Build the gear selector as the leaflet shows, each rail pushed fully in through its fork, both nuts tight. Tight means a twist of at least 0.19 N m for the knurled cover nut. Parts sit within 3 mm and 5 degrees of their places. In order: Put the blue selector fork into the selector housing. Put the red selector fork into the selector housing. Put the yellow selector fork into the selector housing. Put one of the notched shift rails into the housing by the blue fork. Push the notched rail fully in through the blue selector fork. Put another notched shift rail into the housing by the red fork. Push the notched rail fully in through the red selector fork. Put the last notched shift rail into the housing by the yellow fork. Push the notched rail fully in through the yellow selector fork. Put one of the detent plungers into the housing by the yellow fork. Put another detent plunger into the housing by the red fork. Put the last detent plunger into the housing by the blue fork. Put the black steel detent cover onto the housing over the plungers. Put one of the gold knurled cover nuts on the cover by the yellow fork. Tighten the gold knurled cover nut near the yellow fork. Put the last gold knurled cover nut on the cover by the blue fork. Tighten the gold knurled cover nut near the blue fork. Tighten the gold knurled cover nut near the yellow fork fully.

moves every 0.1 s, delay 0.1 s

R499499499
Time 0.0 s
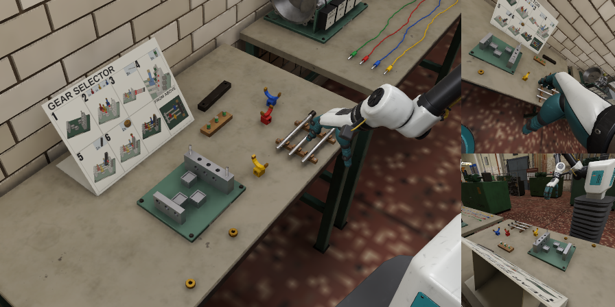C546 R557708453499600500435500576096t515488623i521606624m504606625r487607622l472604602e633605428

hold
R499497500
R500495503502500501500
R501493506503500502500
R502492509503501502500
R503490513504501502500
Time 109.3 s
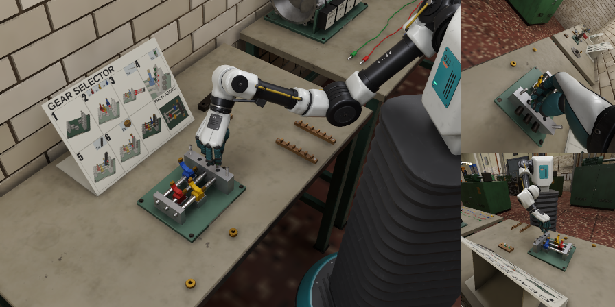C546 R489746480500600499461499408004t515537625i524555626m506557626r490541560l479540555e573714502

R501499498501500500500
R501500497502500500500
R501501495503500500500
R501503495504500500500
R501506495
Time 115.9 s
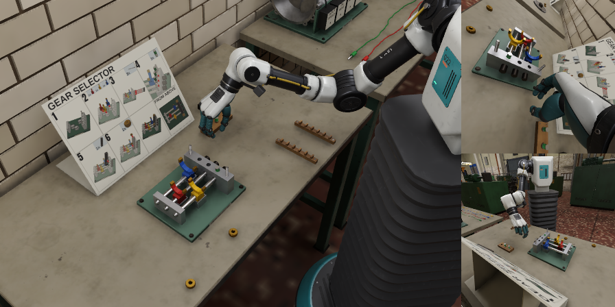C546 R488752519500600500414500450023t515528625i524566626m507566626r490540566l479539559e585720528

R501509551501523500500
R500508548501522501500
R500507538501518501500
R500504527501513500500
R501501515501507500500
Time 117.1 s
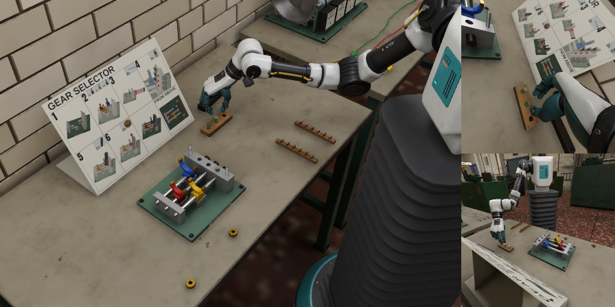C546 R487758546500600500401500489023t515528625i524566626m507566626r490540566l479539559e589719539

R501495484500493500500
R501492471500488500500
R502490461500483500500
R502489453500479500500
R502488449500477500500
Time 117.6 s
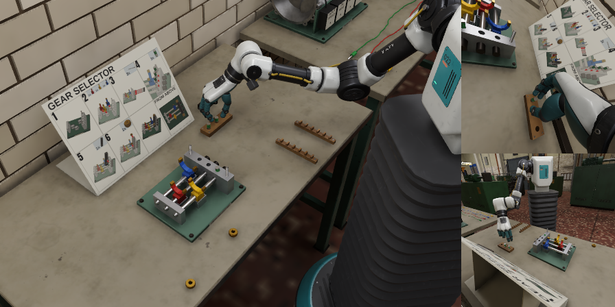C546 R488755531500600500406500466023t515528625i524566626m507566626r490540566l479539559e588720532

R501488447500477500500
R501488447500477500500
R502488447499477500500
R502488448499477500500
R502488448500476500500
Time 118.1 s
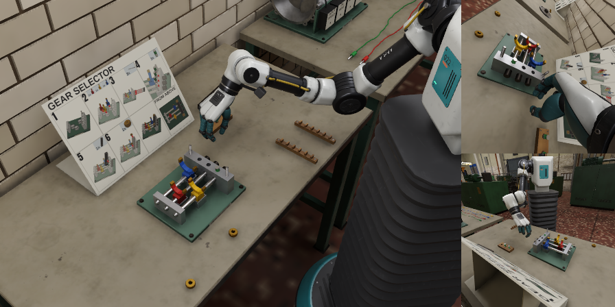C546 R488750505500600500427500431023t515528625i524566626m507566626r490540566l479539559e581720517

R502488449500477500500
R502490451500478500500
R502492455499480500500
R502495467499485500500
R502498479500491500500
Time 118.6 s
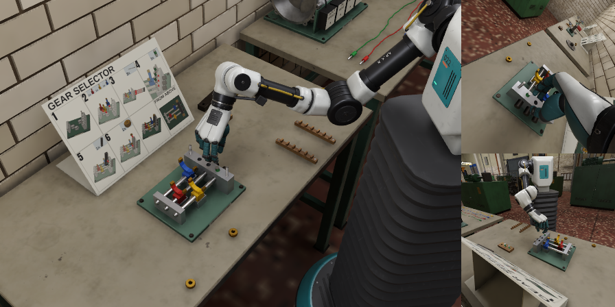C546 R489746482500600500457500410023t515528625i524566626m507566626r490540566l479539559e574715503

R501499489500496500500
hold
R501498499
R501498499500500500500
hold
R501498499
hold
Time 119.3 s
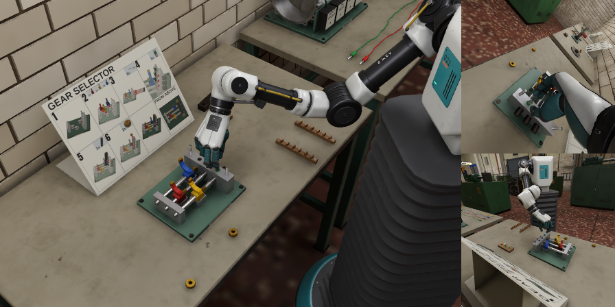C546 R489746479500600500460500408023t515528625i524566626m507566626r490540566l479539559e573714501

hold
R501501500
R502504500
R502507499
R502509499
R502510499
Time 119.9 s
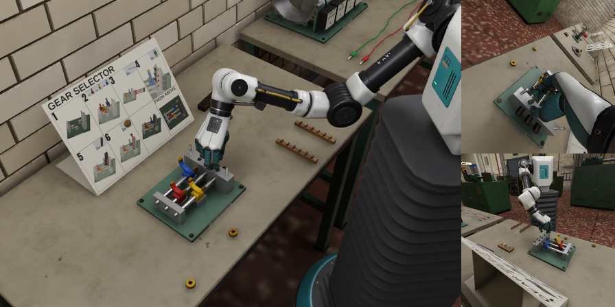C546 R489749479500600500460500408023t515528625i524566626m507566626r490540566l479539559e574714501

R502509499
R502505499
R501502499
R501500499
hold
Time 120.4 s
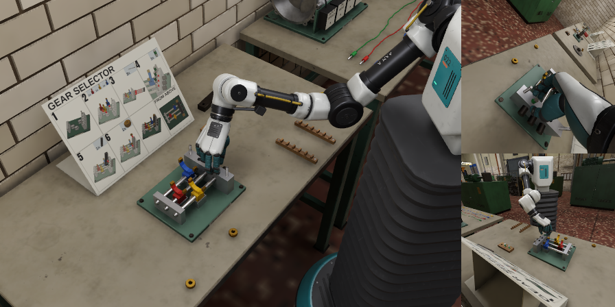C546 R489752479500600500460500408023t515528625i524566626m507566626r490540566l479539559e574715501

hold
Rt500505500i500494500m500494500
hold
Rt500505500i500494500m500494500
Rt500505500i500494500m500494500
Rt500505500i500494500m500494500
Rt500505500i500493500m500494500
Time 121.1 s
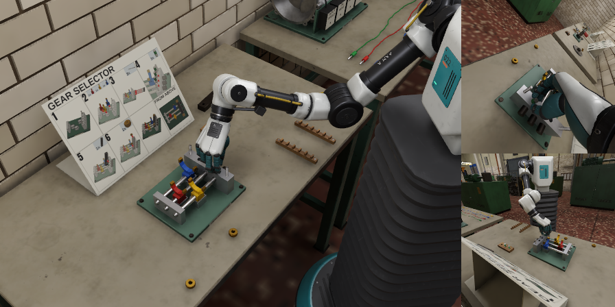C546 R489752479500600500460500408008t515535625i524557626m507557626r490540566l479539559e574715501

Rt500502499i500497499m499498499
Rt501506498i499497498m499497498r500501499l500500499
R501498500r500500497l500500497
R501496500t501508498i499497499m500497499
R501491499i499496499r500500497l501500497
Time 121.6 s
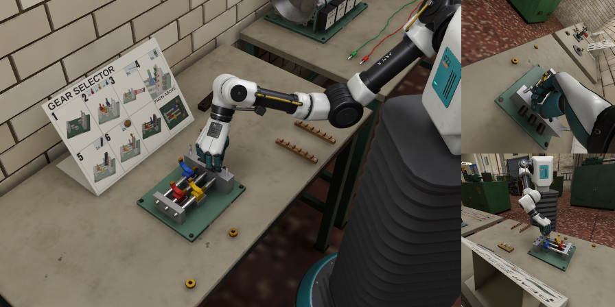C546 R489752479500600500460500408004t515536625i524555626m506555625r490540564l479539557e574715501

R501486499
R501484499
R501485499t500506498m500496498r500501498l500501499
R501490499
hold
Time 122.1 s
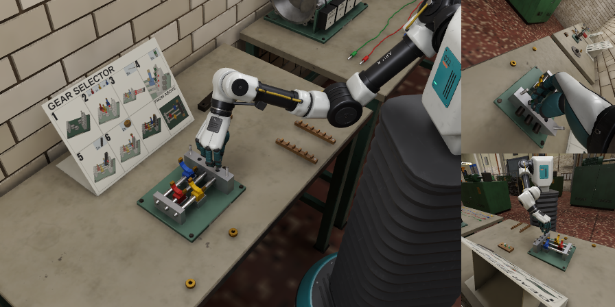C546 R489746479500600500460500408004t515536624i524555626m506555626r490540561l479540555e573714501

R501498499500499500500
hold
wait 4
R502499499
R502500499501500501500
R502503498501500502500
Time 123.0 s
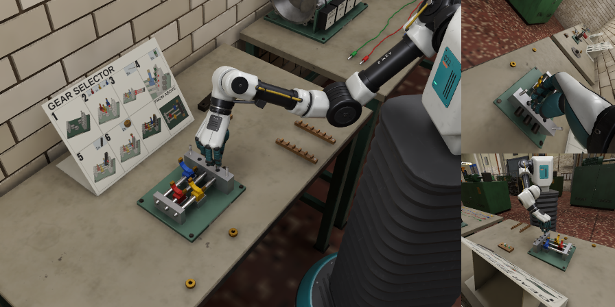C546 R489746479500600500461500408004t515536624i524555626m506555626r490541560l479540555e573714501

R501505498501500502500
R501507498
R501508498
R502508499500500501500
R501508499
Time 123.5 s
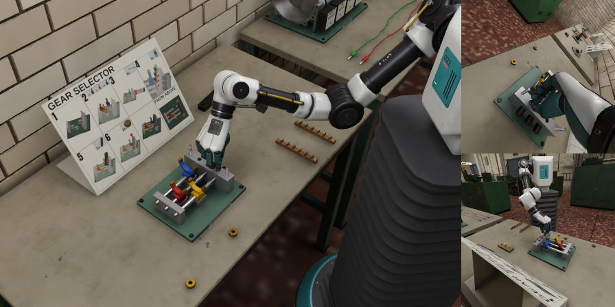C546 R489750479498600501461500408004t515536624i524555626m506555626r490541560l479540555e575715500

R501505499
R501502499
R501500499
hold
hold
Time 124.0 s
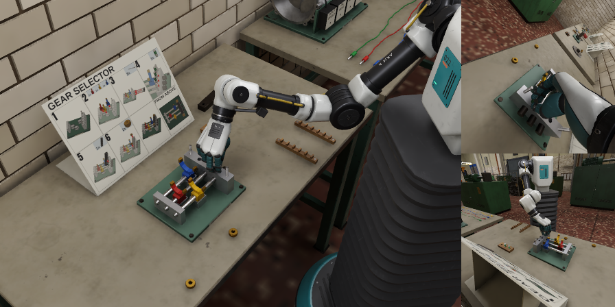C546 R489753479497600501461500408004t515536624i524555626m506555625r490541560l479540555e575716500

Rt500503499i500498499m500499499
Rt501500500i500501500m500500501
Rt500498500i500502500m500502500
Rt500496500i500504500m500504500
Rt500491500i500511500m500511499r500500502l500500501
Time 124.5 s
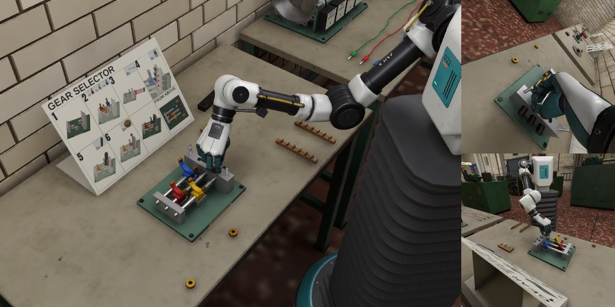C546 R489753479497600501461500408008t515534624i524557626m506557626r490541560l479540555e575716500

Rl500499502
Rt500496500i500506500r500500504l500499504
Rm500502500r500499503l501499503
R501497499t500501500r500500502l500500502
R501494499r500500502l500500501
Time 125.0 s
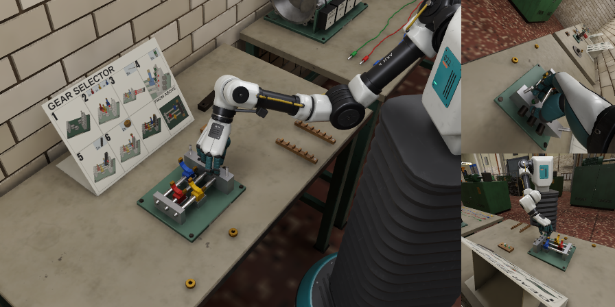C546 R489753479497600501461500408024t515527625i524566626m506566625r490540564l479539558e575716500

R501490499500500499500l500500501
R501485499
R501484499499500498500
R501486500
R501491500
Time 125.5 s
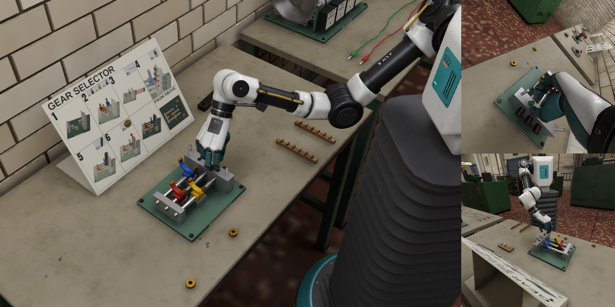C546 R489747479499600500461500408024t515528625i524566626m506566625r490540566l479539559e574714501

hold
hold
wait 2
R501498505500503500500
R501498514500507500500
R501499527500512500500
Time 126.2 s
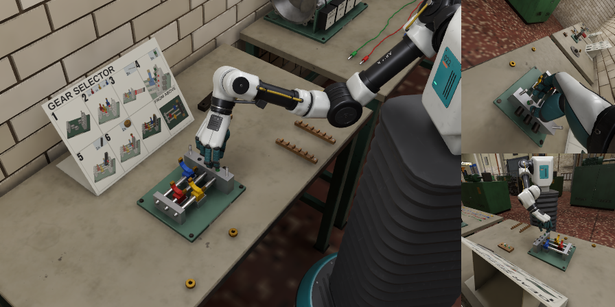C546 R489746481500600500457500410024t515528625i524566626m506566625r490540566l479539559e574715502

R500501538500517500500
R500504546500521500500
R500507549500523500500
R500509551500523500500
R500509551501523500500
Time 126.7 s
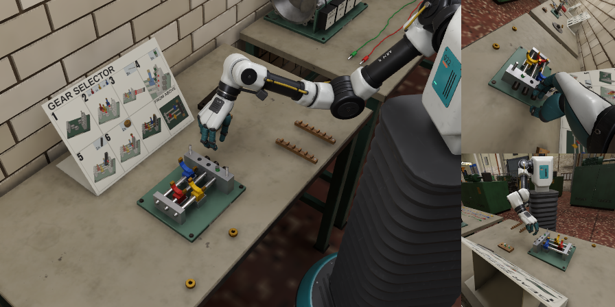C546 R489749504500600499428500431024t515528625i524566626m506566625r490540566l479539559e581720518

R500509551501523500500
R500509550501523500500
R500509551500523500500
R500509551500524501500
R500508548501522501500
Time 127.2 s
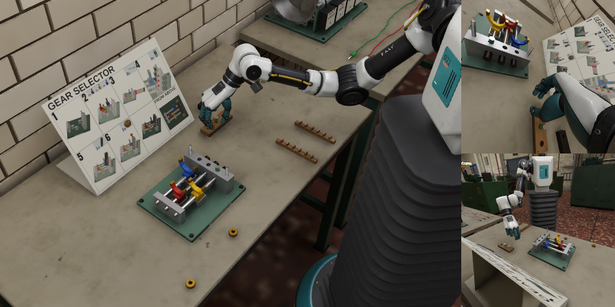C546 R488755531500600499406500465024t515528625i524566626m506566625r490540566l479539559e588720533

R501507542501520500500
R500505532501515500500
R501503520501510500500
R501501509
hold
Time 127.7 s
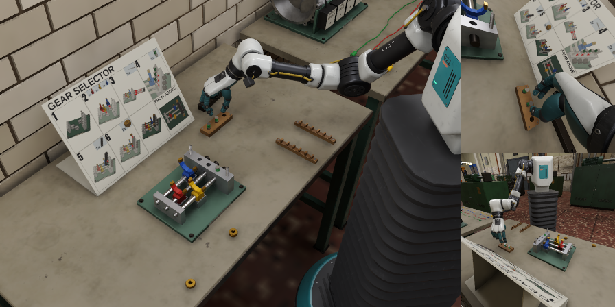C546 R487758546500600500401500488024t515528625i524566626m506566625r490540566l479539559e590719539

R501498500500500501500
R501498499
R501498499500500500500
hold
hold
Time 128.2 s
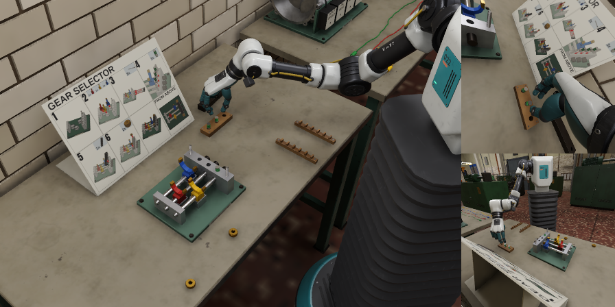C546 R487758546500600500401500488024t515528625i524566626m506566625r490540566l479539559e590719539

hold
R501500499
R501503499
R501508499
R502512499
R501513499
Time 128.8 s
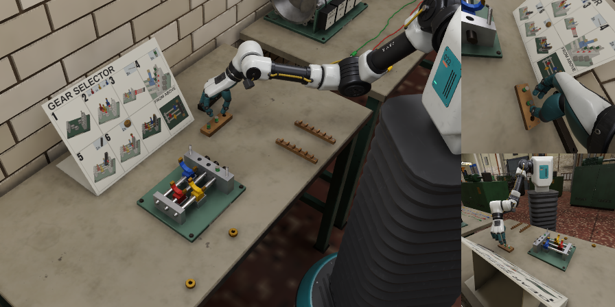C546 R487761546500600500401500488024t515528625i524566626m506566625r490540566l479539559e590719538

R501511499
R501507498
R501503499
R501500499
hold
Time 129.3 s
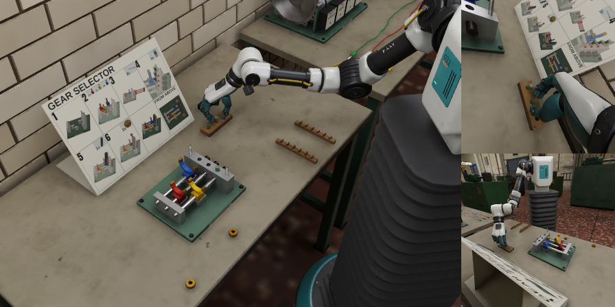C546 R487766546500600500401500488024t515528625i524566626m506566625r490540566l479539559e590720537

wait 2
Rt500506500i500494500m500495500
hold
Rt500505500i500494500m500495500
Rt500505500i500493500m500495500
Rt500505500i500494500m500495500
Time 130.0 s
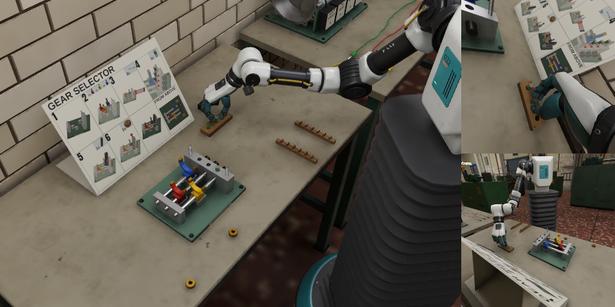C546 R487766546500600500401500488010t515534625i524559626m506560625r490540566l479539559e590720537

Rt500505500i500493499m500495500
Rt500501500i499494499m500495500
Rt500504498i499497499m500499499
Rt501507497m500499498r500500497l500500498
R501496499
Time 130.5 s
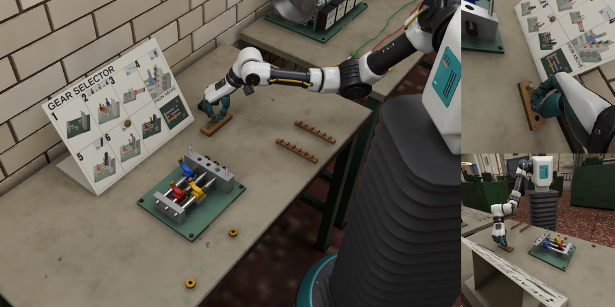C546 R487765546500600500401500488004t515536624i524554626m507557625r490540565l478539559e590720537

R501492499t501505498r500500497l501500497
R501486497500499500500t500504499r500500497
R501481493500498500500r500501498l500501498
R499477483500494500500
R498476472500490500500
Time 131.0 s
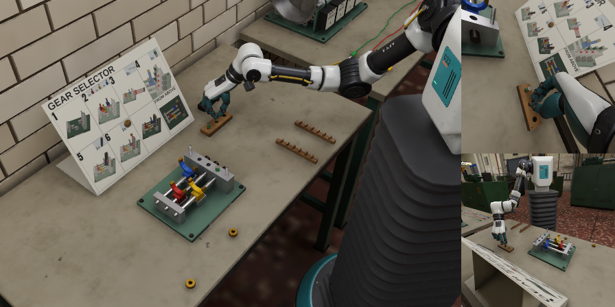C546 R487759543500600500401500484004t515537624i524554626m507558625r490541561l478540555e590719537

R497479460500486500500
R497482453500483500500
R497484449500481500500
R497486448500481500500
R496486448500481500500
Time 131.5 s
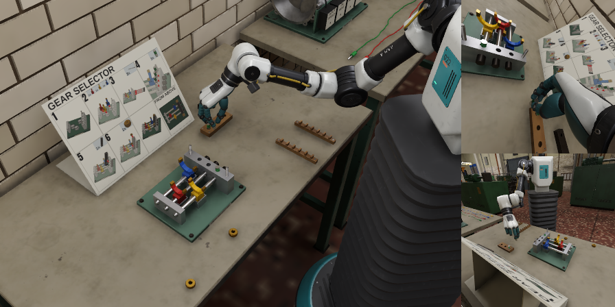C546 R486751520500600500410500457004t515537624i524554626m507558625r490541561l478540555e584720525

R496486447500481500500
R497486448500481500500
R497488448499481500500
R497491451499482500500
R497495456500484500500
